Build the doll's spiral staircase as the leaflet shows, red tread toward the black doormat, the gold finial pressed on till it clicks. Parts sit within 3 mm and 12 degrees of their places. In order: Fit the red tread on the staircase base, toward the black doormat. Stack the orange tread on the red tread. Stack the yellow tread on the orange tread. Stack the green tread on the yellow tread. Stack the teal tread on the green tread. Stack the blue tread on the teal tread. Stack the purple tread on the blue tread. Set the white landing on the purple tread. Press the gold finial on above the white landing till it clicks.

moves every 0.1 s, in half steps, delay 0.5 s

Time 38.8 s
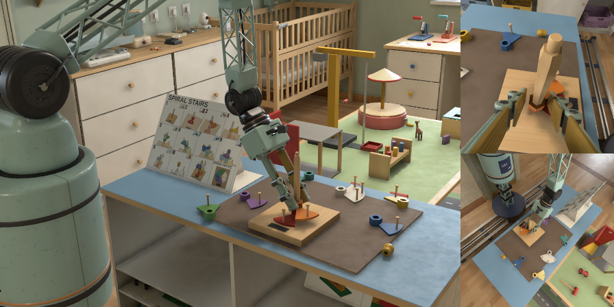C521 R540683629543582462435500424048e490497647

R566446478503460499500
R574446478503462499500
R577448480502462501500
R580454483500462500500
R582460487503460499500
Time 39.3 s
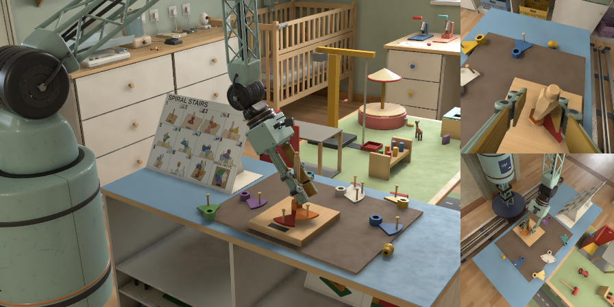C521 R551673625551582475457499410051e495486634

R583468492503460499500
R584476495503462499503
R581486503503462499500
R574496505504464501500
R568504508506466499500
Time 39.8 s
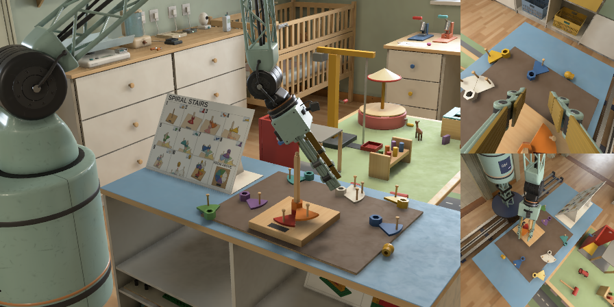C521 R569661621555583492487499401051e503474612

R561508511506468499500
R552512512504472498500
R549518514503474499500
R542522517503474499500
R539522517504476498500
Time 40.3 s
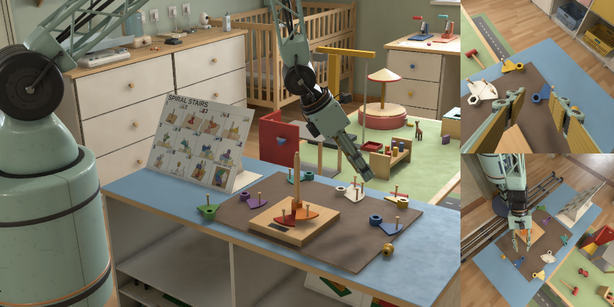C521 R591657621553584512523500403054e512474595

R535524517506478499500
R534526518504478501500
R531528519503478499500
R528528519503480499500
R527530521503480499500
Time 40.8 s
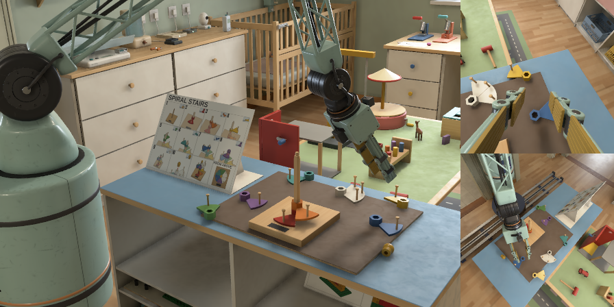C521 R602661624549584524543500410054e519481588

R526530523503478499500
R526530523504478498500
R524530522503478499500
R523532523503476499500
R525532524503476499500
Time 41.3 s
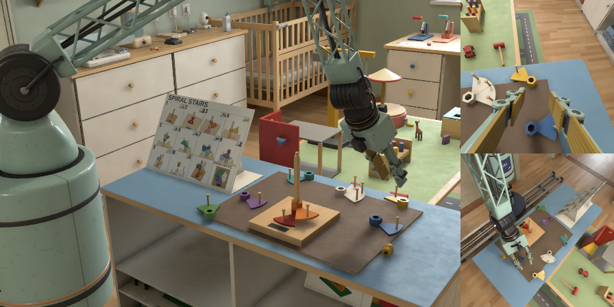C521 R611669629542584534561501421054e526491584

R523532526504474501500
R522530525504472501500
R518524520503476499500
R513516514503480499500
R508504510
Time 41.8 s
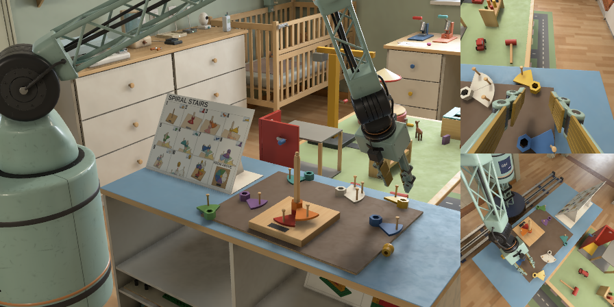C521 R616676634535584542575502434054e532503582

hold
R501500503501500498500
R500500500
R502504501
R508522510501498498500
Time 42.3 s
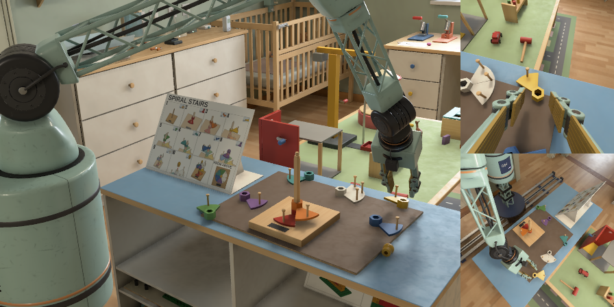C521 R621682639524584549587503451054e537513580

R514542519503496499500
R515554525503496499500
R516548523
R512532518
R508522510
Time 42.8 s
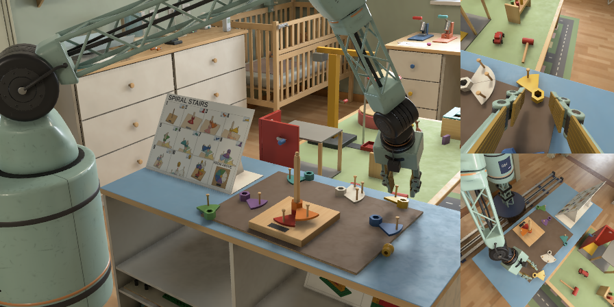C521 R622683640525583550588503452054e537515581

R504508505
hold
hold
R500500500500500500460
R500500500500500500460
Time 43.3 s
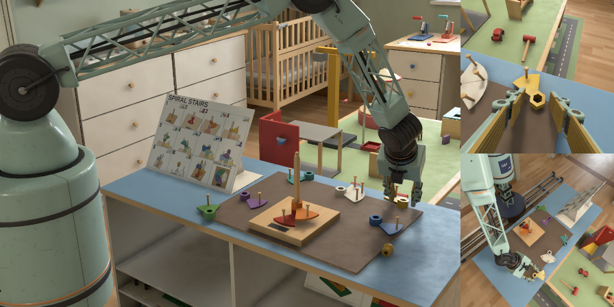C521 R625694645523583551589504454054e540527583

R500500500500500500460
R500500500500500500460
R500500500500500500463
hold
hold
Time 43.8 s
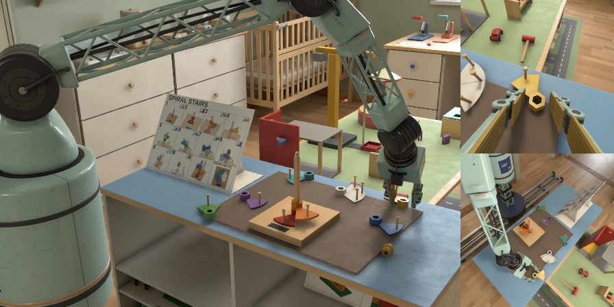C521 R625695646523582552589504454054e540528583

hold
hold
hold
R489488495500504500500
R476476488500508500500
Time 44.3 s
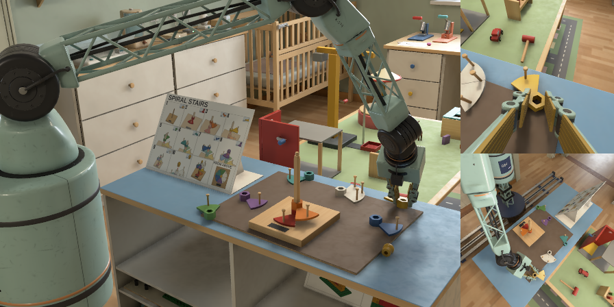C521 R625694646524582552589504454031e540528583

R463458484501512498500
R455450481500516500500
R449448479499518502500
R450450480498518503500
R454454483499518502500
R455456484499518502500
R460456484499520502500
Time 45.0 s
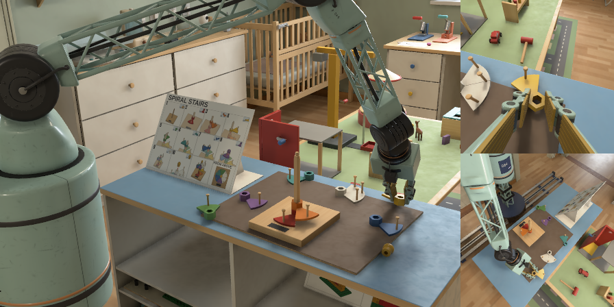C521 R619689643529581551585503447031e537516583

R461458485499520502500
R461458485499520502500
R464458485500522500500
R464460485500524500500
R464458485498524499500
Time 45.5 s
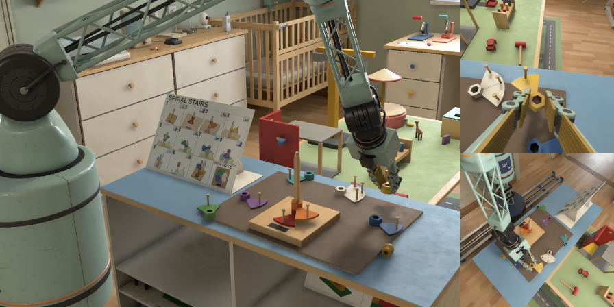C521 R607676637538581545574502433031e529498585

R463456484498526499500
R461456485498528499500
R460454484498530499500
R460454484498530499500
R460454484497532498500
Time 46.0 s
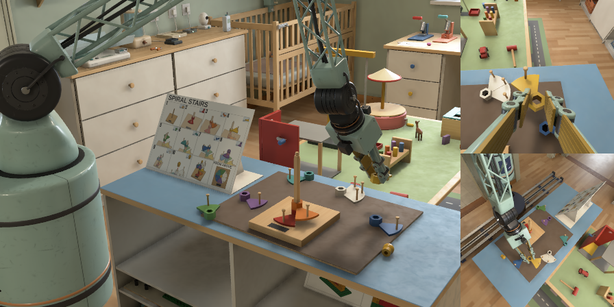C521 R598665633547580537559503419031e520484589

R460454484497532498500
R458456488497534498500
R458456488497534498500
R458460490497534498500
R460462491497536498500
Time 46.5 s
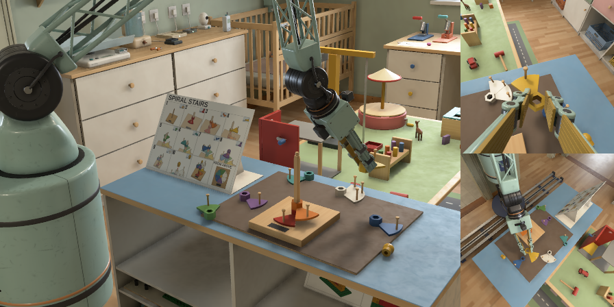C521 R587653628556579525537503407031e509471595

R459466496497536498500
R458470498495536497500
R456474496495536497500
R456478501495536497500
R453482504495536497500
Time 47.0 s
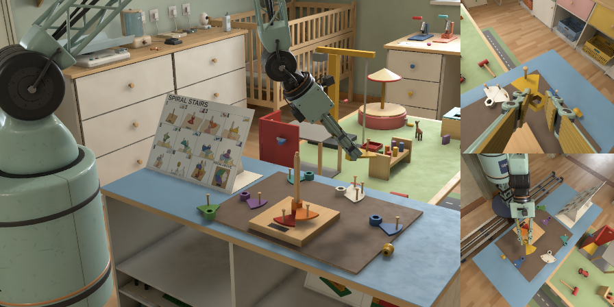C521 R575641624561579508509502400031e495460603

R450486509497536498500
R446492511495538497500
R441498515495538497500
R435506520495540497500
R432510524497540498500
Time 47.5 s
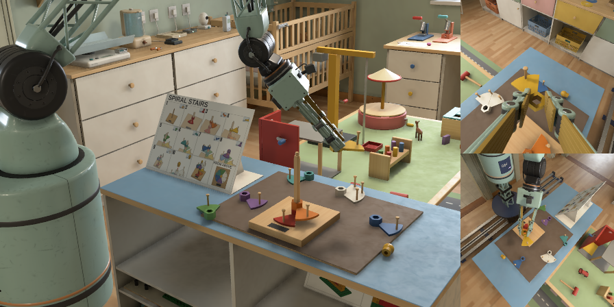C521 R564634623563577487479501402031e483456614

R437512524497534498500
R448512522496526499500
R471510514497514501500
hold
hold
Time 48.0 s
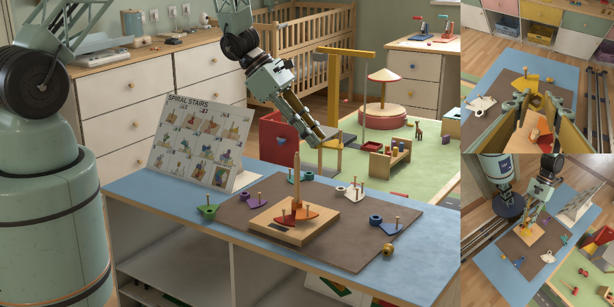C521 R548633626557575466448501415031e473459629

hold
hold
hold
hold
R502498501
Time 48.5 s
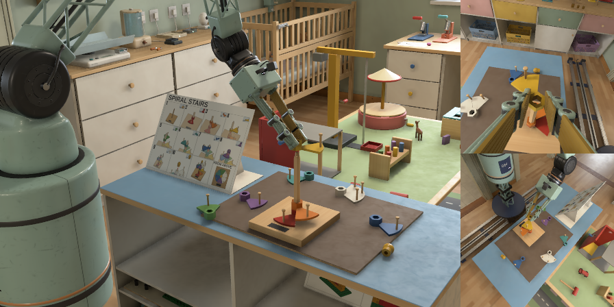C521 R539635629551574456435499424031e470462636

hold
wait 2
R500512500
R500524500
R502530501501500498500
R500528500
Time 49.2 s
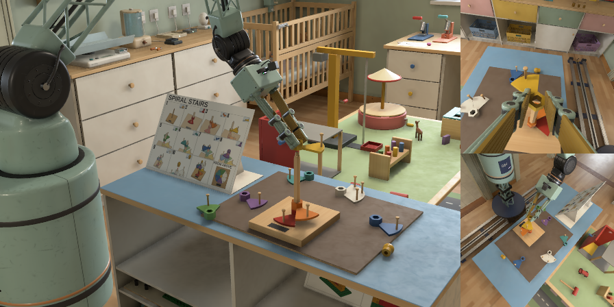C521 R539635629551574456435500424031e470462636

R498524499
R500526500
R499544502
R499566502
R502578501
R500576500
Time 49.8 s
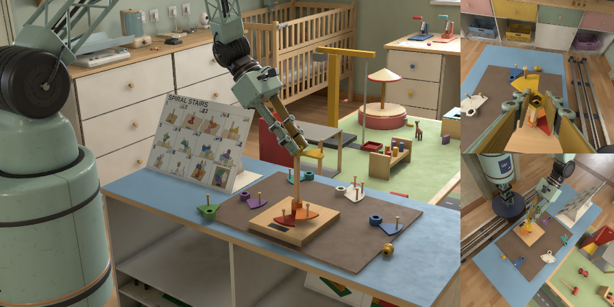C521 R539642629552574456435500424031e472467639

R500576500
R500576500
R500576500
R502572501
R500552500
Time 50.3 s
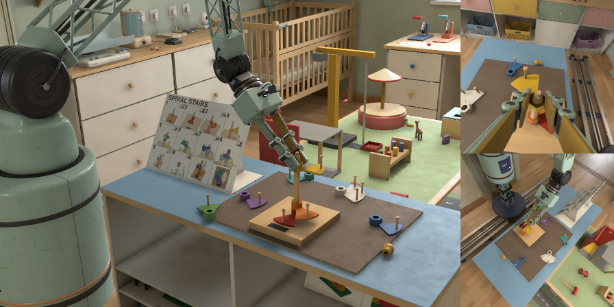C521 R539658629552573456435500424031e478481646

R500526500502500501517
R500506500
hold
hold
R500500500
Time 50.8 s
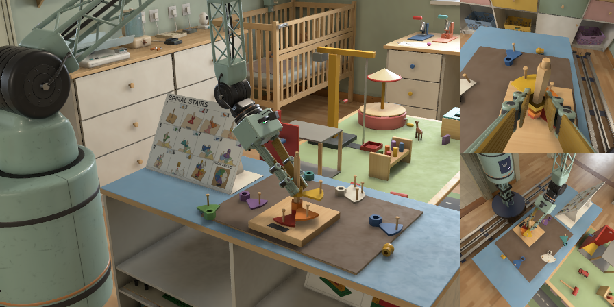C521 R539676629552573456435500424031e484498653

hold
hold
hold
hold
hold
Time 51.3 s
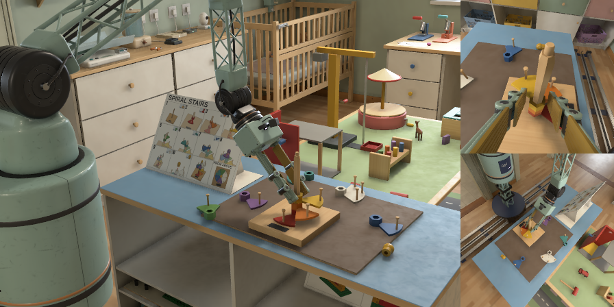C521 R539677630551574456435500424048e484498653

R498500499
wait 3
R482488512502492501500
R458478525502482504503
R428476533504472505500
R410484535503466507500
R396494528504464508500
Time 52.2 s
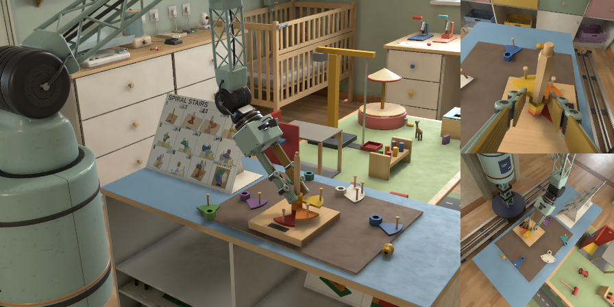C521 R539677629551574456435500424048e484498653

R392502522504462508503
R392512512503462509500
R391518510502464511500
R392520508502464511500
R392522508500464510500
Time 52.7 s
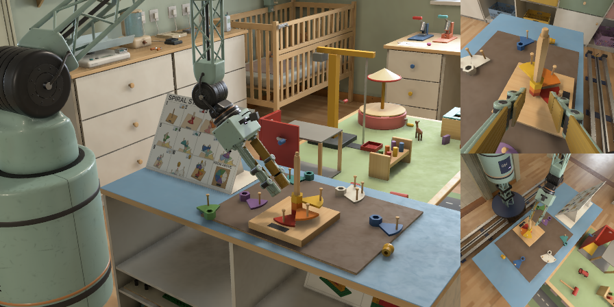C521 R520673637557577472456500410051e470490658

R391524510499464512500
R394524509499466512500
R411520509500472510500
R432516507502480508500
R462510505
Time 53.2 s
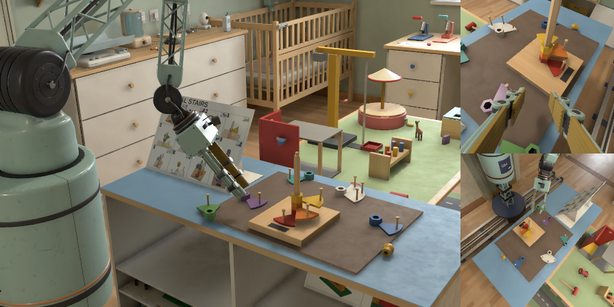C521 R489677640558582496492500400054e455493669

hold
hold
hold
hold
hold
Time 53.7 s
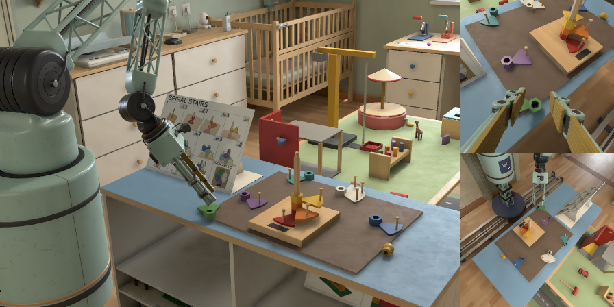C521 R471681641554584506511500401054e442501679

R504522501
R510544500
R512554501
R510548500
R506534499
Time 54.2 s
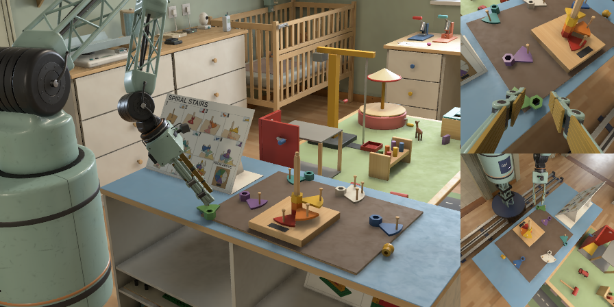C521 R471681641553585506510500401054e443500678

R504522501
hold
R500502500
hold
R500500500500500500460
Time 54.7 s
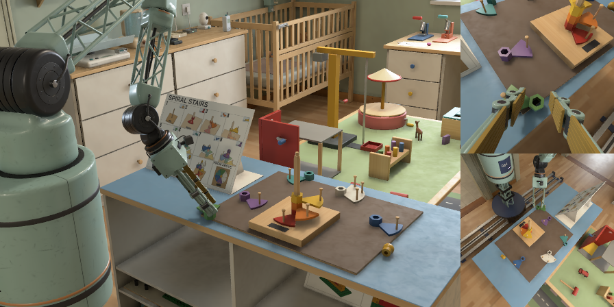C521 R474692642553585505510500401054e448513682

R500500500500500500460
R500500500500500500460
R500500500500500500460
R500500500500500500460
R500500500
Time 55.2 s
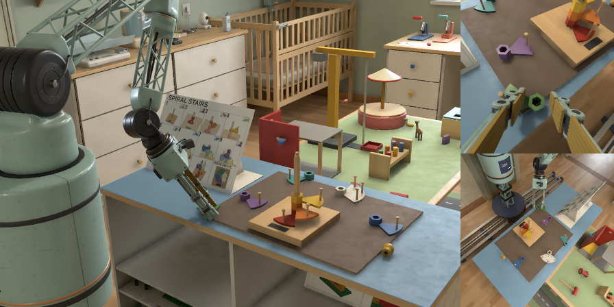C521 R474694641553585506510500401054e448515682

hold
hold
R511488498500506500500
R527472497500516500500
R546448490499526502500
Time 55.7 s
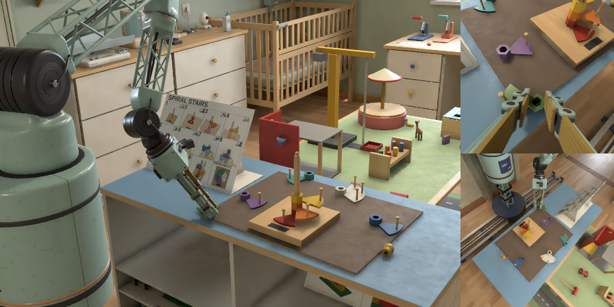C521 R474694641553585506510500401031e448515682

R561428489499532502500
R568414486497534501500
R570408487498530499500
R570408487498528499500
R569410485498526499500
R571410486499524497500
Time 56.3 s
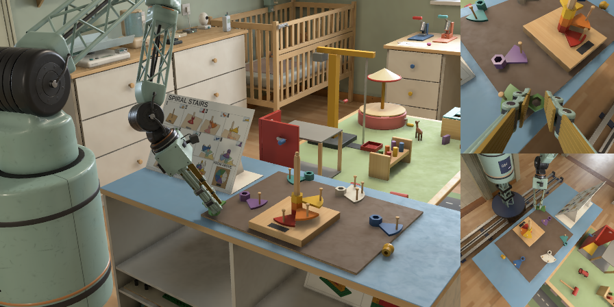C521 R481686640553585499498501400031e453499673

R571410486498522496500
R574412485498524496500
R576416485498524499500
R581420481498524499500
R585426479499524497500
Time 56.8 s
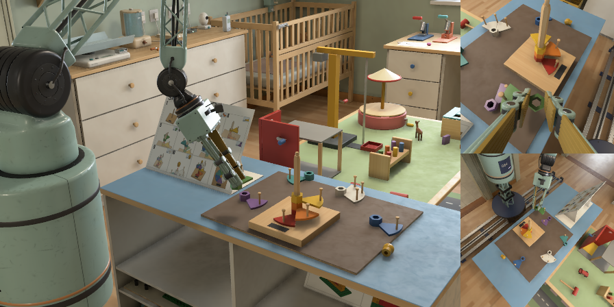C521 R499662637550586486472500404031e460469650

R592440479498526496500
R597458480498528496500
R585484483497524498500
R564502486498518496500
R536506491
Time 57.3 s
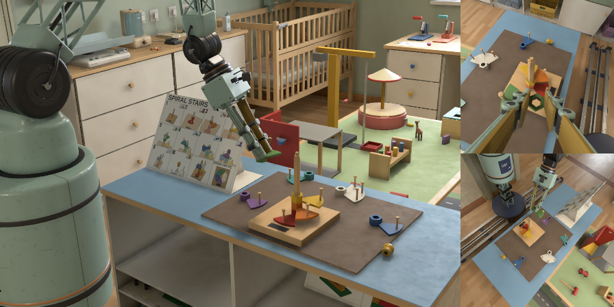C521 R521638632545586475450500413031e463452629

hold
hold
hold
R499514502
R497526501500502500500
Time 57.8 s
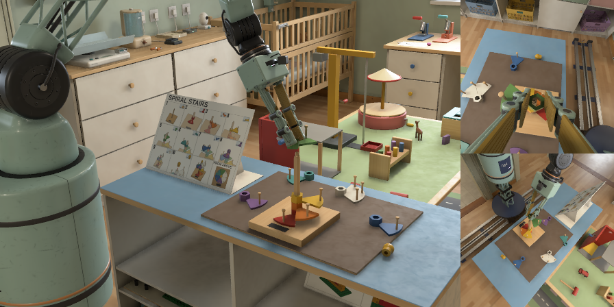C521 R540634629538586466435499424031e473454623

R499530502
R500528500
R500524500
R500528500
R499548502
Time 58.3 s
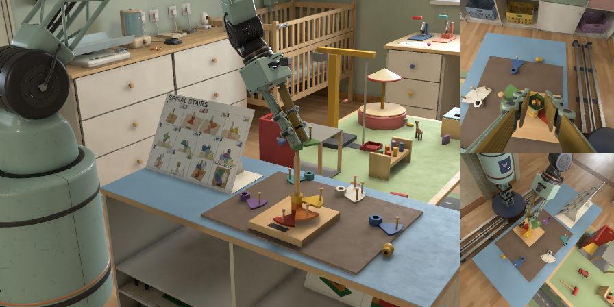C521 R540636629540585466435500424031e473456625

R500570500
R500584500
R500582500
R500582500
R500580500
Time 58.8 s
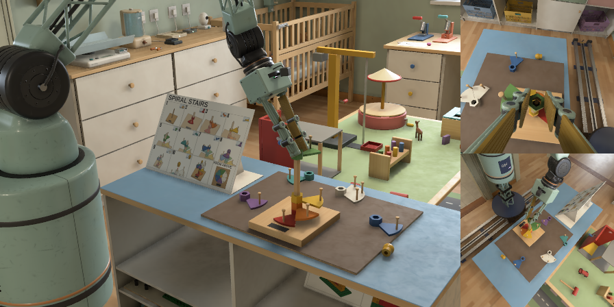C521 R540643629540585465435500424031e477462629

R500554500
R500528500503498499517
hold
hold
hold
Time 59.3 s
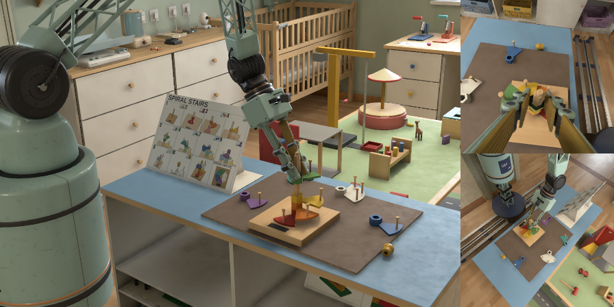C521 R540664629540585465434499424031e486480638

hold
hold
hold
hold
R485484514500494500500
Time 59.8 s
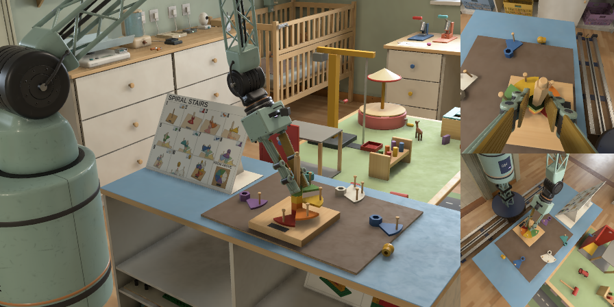C521 R540670629541585466435500424048e487483639

R469468530498486499500
R456458545498476499500
R454466553498468499503
R460478558498464499500
R469490559497464498500
R483504559498464499500
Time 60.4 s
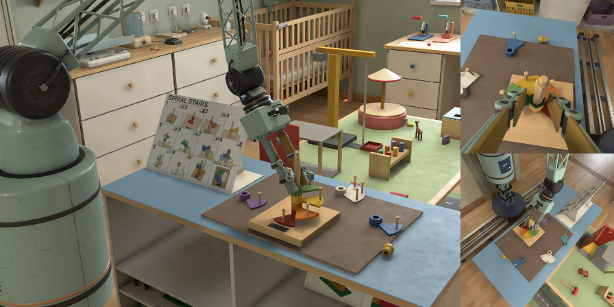C521 R537667631542585468439501421048e484480640

R492510560498462499500
R504516561501462498500
R514522564501462498500
R526522564501462498500
R535520568504462498503
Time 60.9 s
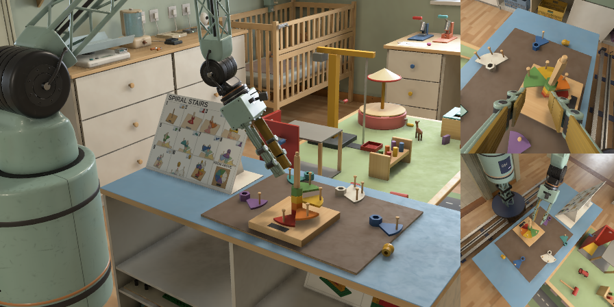C521 R528662646552583481467499406051e472475647

R544522570504462498500
R550522571504462498500
R554522574504462498500
R558522574506462499500
R557524576506460499500
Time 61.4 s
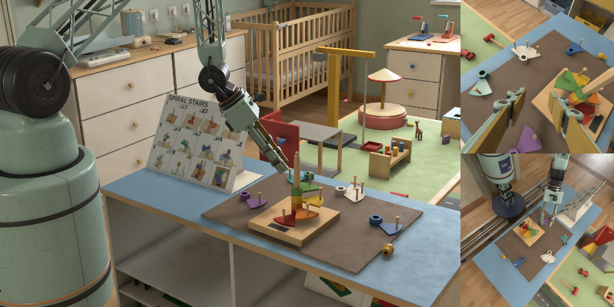C521 R533667665557582500503498400051e473481650

R556526578507460497500
R547530576507460497500
R538536575507462497500
R524536563506468499500
R513532548506474499500
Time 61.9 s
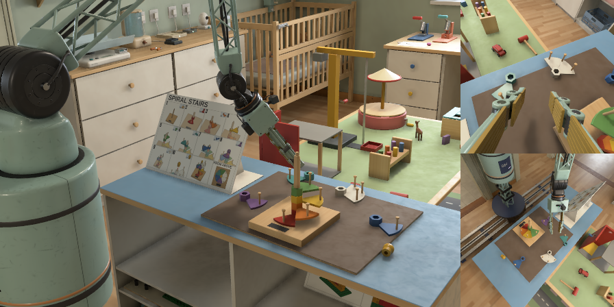C521 R547674685555581519535498407054e482489649

R506518526
hold
R503498499503498499500
hold
hold
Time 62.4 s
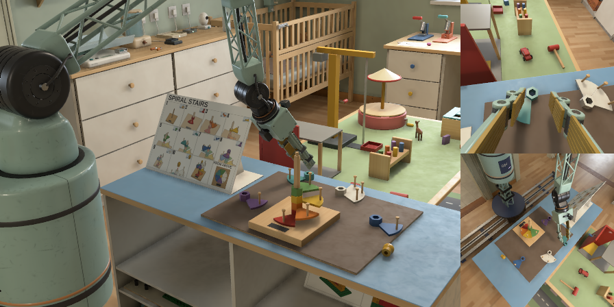C521 R553682701549580534559499419054e490500649

R510522507
R520544514
R525558517
R523548516
R516532511
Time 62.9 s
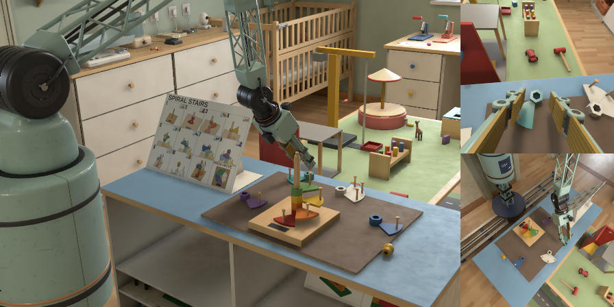C521 R553683702549580536560500420054e491501648

R510522507
R503508502
hold
hold
R500498500500500500460
